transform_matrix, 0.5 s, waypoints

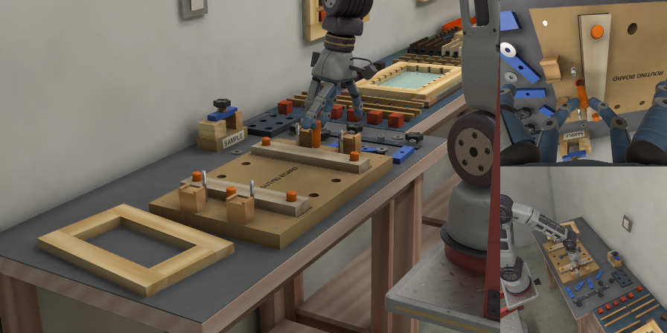R 692 -103 74, 14 12 -98, 4 99 13, 126, tips 19 -99 131, 18 103 128, -18 15 150, -18 -14 150. Base. Camera -60 1215 531, 55 -77 -34, -82 -57 -5
matrix: -0.989 0.040 0.140 0.692 0.058 0.991 0.123 -0.103 -0.134 0.130 -0.982 0.074; gripper: 0.126; thumb: 0.019 -0.099 0.131; index: 0.018 0.103 0.128; middle: -0.018 0.015 0.150; ring: -0.018 -0.014 0.150
base: 0.000 0.000 0.000

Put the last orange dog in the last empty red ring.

matrix: -0.989 0.041 0.140 0.692 0.059 0.991 0.123 -0.103 -0.134 0.130 -0.982 0.038; index: 0.018 0.104 0.128; middle: -0.018 0.001 0.146; ring: -0.018 0.001 0.145
